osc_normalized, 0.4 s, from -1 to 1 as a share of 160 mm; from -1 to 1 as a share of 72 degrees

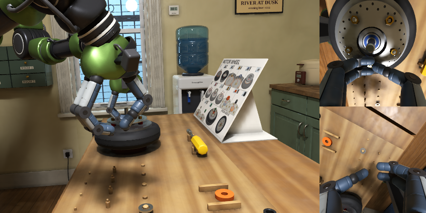R 445 -382 169, 0 0 -100, -85 -52 0, 16, tips 0 -17 130, 12 16 131, -12 16 131. L 449 -54 105, -2 0 -100, 100 -6 -2, 0, tips 0 7 128, 12 -5 129, -12 -4 129. Base. Camera 486 -800 284, 7 98 -18, 100 -8 -4

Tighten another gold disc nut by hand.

[0.000, 0.000, 0.000, 0.000, 0.000, 0.000, 0.74, 0.000, 0.000, 0.000, 0.000, 0.000, 0.000, 0.000, 0.000, 0.000, 0.003, -0.008, 0.001, -0.002, -0.005, -0.182, 1.00, 0.000, 0.000, 0.000, 0.000, 0.000, 0.000, 0.000, 0.000, 0.000, 0.000, 0.000, 0.000]
